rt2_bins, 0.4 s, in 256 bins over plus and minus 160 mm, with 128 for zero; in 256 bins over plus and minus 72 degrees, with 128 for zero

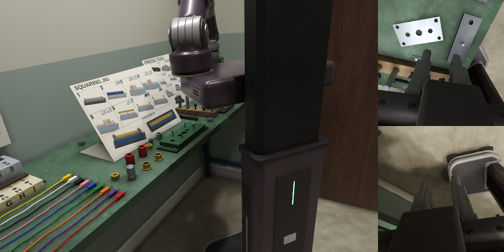R 222 -439 954, 0 0 -100, -100 3 0, 31. L 487 -79 956, 1 -2 -100, -72 -70 1, 31. Base. Camera -726 472 1263, 88 -29 -37, -34 -94 -8

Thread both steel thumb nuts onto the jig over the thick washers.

0 127 128 128 128 128 128 171 127 128 128 128 128 128 171 105 153 129
